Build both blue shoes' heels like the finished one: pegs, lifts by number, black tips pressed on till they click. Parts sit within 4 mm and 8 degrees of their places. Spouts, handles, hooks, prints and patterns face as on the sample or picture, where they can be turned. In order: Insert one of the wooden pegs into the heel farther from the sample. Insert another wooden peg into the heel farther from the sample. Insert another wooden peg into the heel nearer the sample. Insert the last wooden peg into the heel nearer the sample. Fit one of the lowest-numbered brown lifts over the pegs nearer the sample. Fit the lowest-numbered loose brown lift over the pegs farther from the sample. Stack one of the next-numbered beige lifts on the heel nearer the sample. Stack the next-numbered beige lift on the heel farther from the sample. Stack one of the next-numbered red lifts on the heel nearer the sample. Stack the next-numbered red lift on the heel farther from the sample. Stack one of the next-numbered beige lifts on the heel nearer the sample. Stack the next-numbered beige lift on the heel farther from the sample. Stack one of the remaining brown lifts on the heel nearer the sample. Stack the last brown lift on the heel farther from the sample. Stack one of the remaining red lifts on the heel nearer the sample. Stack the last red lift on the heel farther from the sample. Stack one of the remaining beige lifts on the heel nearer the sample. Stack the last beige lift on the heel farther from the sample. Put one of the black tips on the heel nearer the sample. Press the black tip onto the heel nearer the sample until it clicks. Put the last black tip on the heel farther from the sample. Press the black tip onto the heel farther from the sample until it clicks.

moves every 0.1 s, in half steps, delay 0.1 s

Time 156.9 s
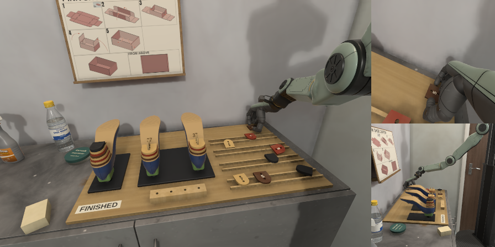C525 R576600444474597498492500600025t522525629i522585630m508553590r486549579e584515337

Rt500505500i500495500
Rt500501500i500499500
Rt501504499i501497499m500500499r500500499
R500494500t501507497i501494497m500499496r500500496e500492500
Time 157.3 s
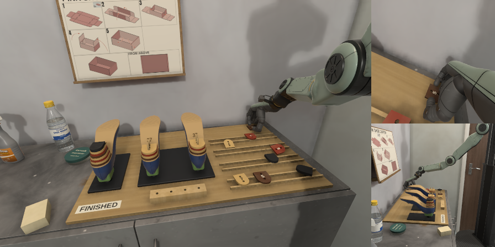C525 R576600444474597498492500600023t522526629i523583631m508553590r486549579e584515337

R500478500t501509497i502491496e500476500
R500460500i501491496m500500496r500500496e499466497
R501448498t500509497i502489496m500500496r500500497e499466493
R501450498m500500496r500500497e500464496
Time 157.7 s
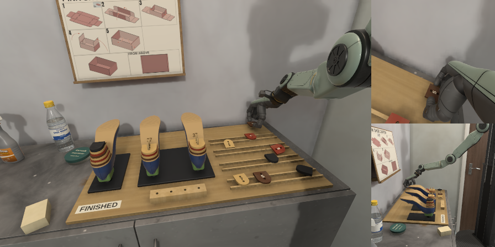C525 R576594444474597498492500600022t523527629i523583631m508552585r486549575e583510336

R500458500m500500496r500501497e500460500
R499464502e501458503
R499462502m500500496r500501497e499460502
R500464500e499460502
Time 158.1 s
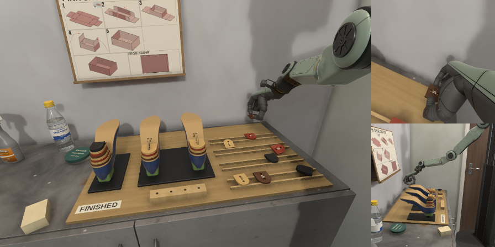C525 R576585444474597498492500600022t523527629i523583631m508552581r486550572e583502336

R501474498m500500497r500501497e501456507
Rm500501498
hold
Rm500502498r500501499
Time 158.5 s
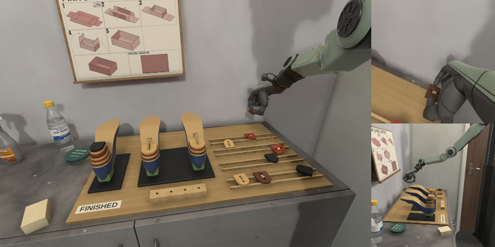C525 R577580444474597498492500600022t523527629i523583631m508553577r486551568e584494337

hold
hold
R490486493500506500500
R480472486500512500500
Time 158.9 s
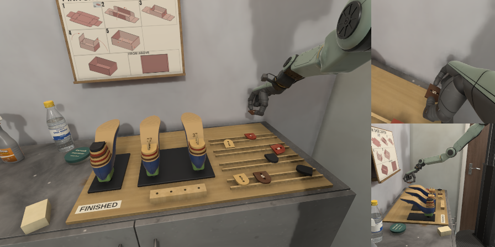C525 R576580444474597498492500600023t523527629i523583631m508554575r486552568e584494337

R473466481500514500500
R464470473500516500500
R452474465500520500500
R447476462500522500500
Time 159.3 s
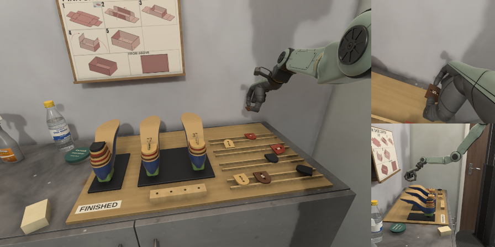C525 R570573439474597501505500600023t523527629i523583631m508554575r486552568e578504325

R440476457500526500500
R428478447500530500500
R418478440500532500500
R414480438500534500500
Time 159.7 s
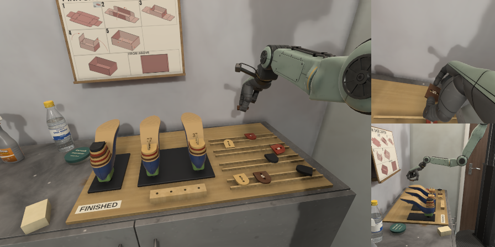C525 R555568428475597507526499597023t523527629i523583631m508554575r486552568e570512310

R414482438499534502500
R412484438497536501500
R408486436498536499500
R405488434498536499500
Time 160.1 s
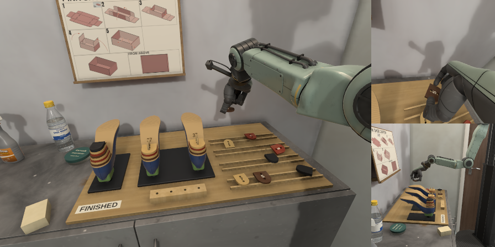C525 R536563415478596514551499586023t523527629i523583631m508554575r486552568e564516297

R401488433497538501500
R398488429497540501500
R397488428497540501500
R395488427498540499500
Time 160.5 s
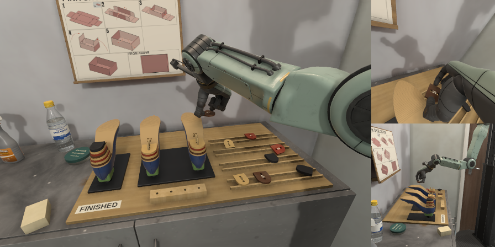C525 R515560399483596520575499566023t523527629i523583631m508554575r486552568e556516294

R395490427498540499500
R395494427497540501500
R393496427496540500500
R396500430496540500500
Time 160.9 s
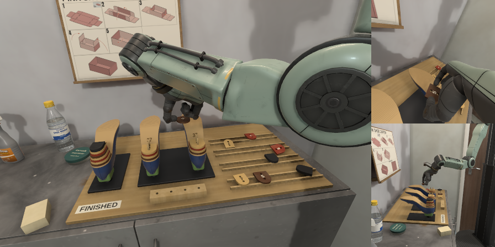C525 R493558384489596526592499540023t523527629i523583631m508554575r486552568e541512297

R404504436496536500500
R420510444496532500500
R437518456496526500500
R455522468497518501500
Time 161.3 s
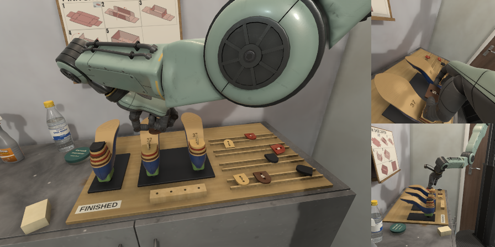C525 R476559372496596527599499516023t523527629i523583631m508554575r486552568e521502301

R475522482497510503500
R490518493
R496508498497500501500
hold
